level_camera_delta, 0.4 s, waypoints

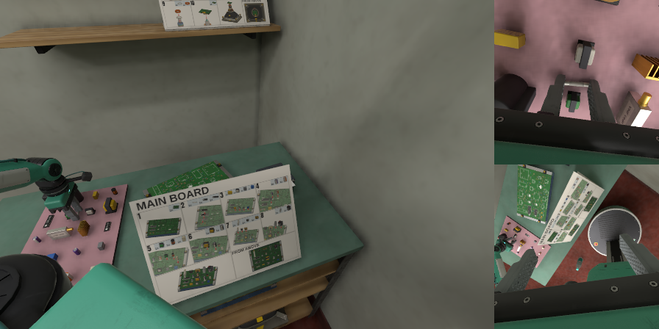R 120 -57 310, -13 98 15, 86 19 -48, 110. L -610 634 477, -1 100 -1, 29 0 -96, 31. Base. Camera 1441, 0 65 76, 100 0 0

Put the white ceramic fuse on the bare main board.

R500500500 L505472500500500500490
